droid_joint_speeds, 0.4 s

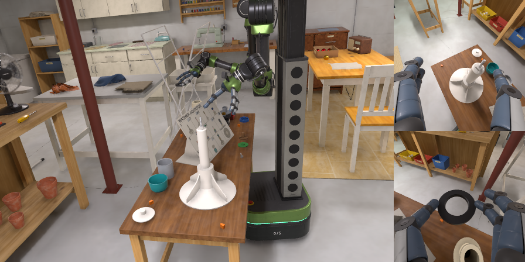R joints 21 -11 119 62 -88 37, 536 -218 343, 85 19 -48, 27 -96 10, 76, tips 0 -48 145, 12 54 146, -12 36 149. L joints 75 -10 139 57 -98 66, 318 551 422, 53 57 -63, 71 -70 -4, 126, tips 0 75 145, 12 -74 147, -12 -74 147. Torso joints 678. Base. Camera 352 1739 852, 5 -91 -41, -100 -1 -10

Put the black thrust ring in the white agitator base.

[-0.01, 0.00, 0.01, 0.01, 0.00, 0.01, 0.52, 0.000, 0.000, 0.000, 0.000, 0.000, 0.000, 0.000, 0.000, 0.000, 0.00, 0.00, 0.00, 0.00, 0.00, 0.00, 0.00, 0.000, 0.000, 0.000, 0.000, 0.000, 0.000, 0.000, 0.000, 0.000, 0.000, 0.000, 0.000, 0.000]
